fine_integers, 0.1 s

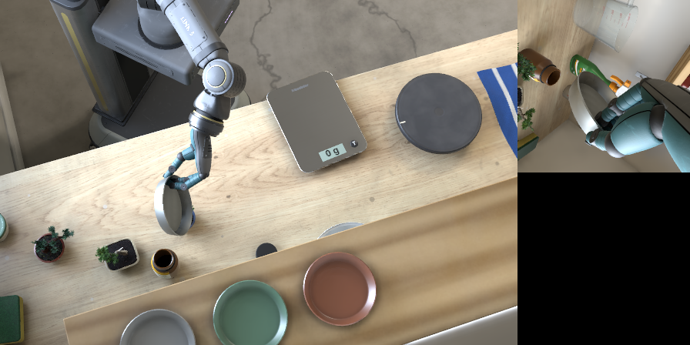R 346 -434 1153, -57 -68 -45, 81 -57 -16, 0, tips 14 32 104, 17 43 105, 4 43 105. Camera 638 -729 2375, -12 30 -95, 89 45 3
34567,-43394,115260,20854,12151,-13915,0,1361,3235,10418,1747,4270,10488,391,4304,10478

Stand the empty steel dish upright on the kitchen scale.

35655,-36331,114310,22023,11679,-10209,0,1692,5649,9308,1604,2605,9607,414,3252,9867
